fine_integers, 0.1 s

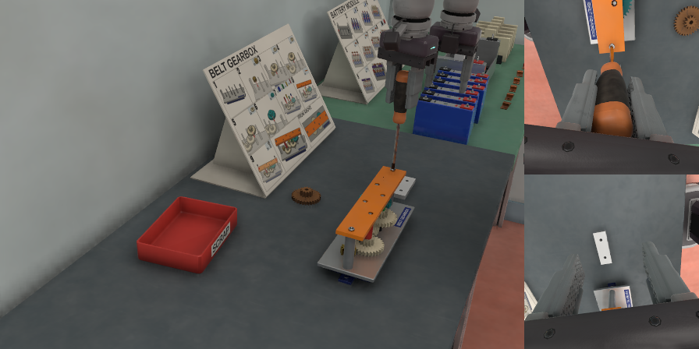R 341 -279 1080, 1 0 -100, -100 0 -1, 62. L 383 -66 1110, -1 0 -100, 96 -28 -1, 32. Base. Camera 127 1055 1541, 38 -79 -47, -90 -45 2
34126,-27892,108036,-22151,22174,-147,6176,38287,-6616,111035,-25138,-18826,132,3188,0,0,0

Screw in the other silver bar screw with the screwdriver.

34176,-27921,108018,-22157,22180,-146,6176,38303,-6665,110762,-28943,-12168,26,2187,8,-10,-2
